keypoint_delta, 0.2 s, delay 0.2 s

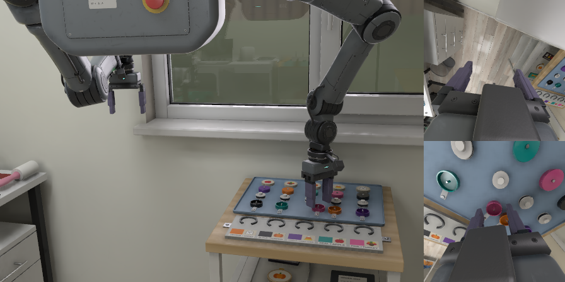R 288 552 1311, 0 100 0, 85 0 53, 52. L -292 322 1592, 0 100 0, 99 0 -13, 94. Base. Camera 586, -1 27 96, 100 4 0

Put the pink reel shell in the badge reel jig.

R498511500519500511485499490 L500500500 B500500500
